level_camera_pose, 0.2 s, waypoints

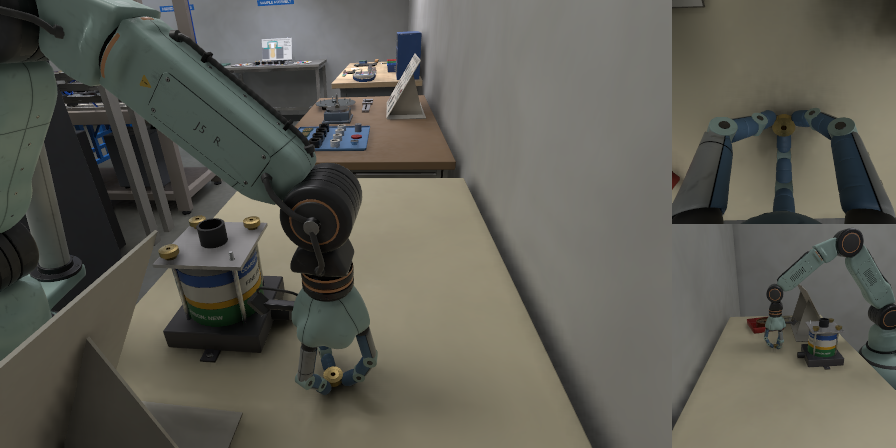R -22 416 351, -1 100 0, 64 0 77, 20, tips 0 -19 145, 16 9 145, -15 9 145. Base. Camera 431, -2 47 88, 100 5 0
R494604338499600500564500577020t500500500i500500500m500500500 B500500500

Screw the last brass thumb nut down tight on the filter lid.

R494601338499600501564500576005t500516492i481489489m518489489
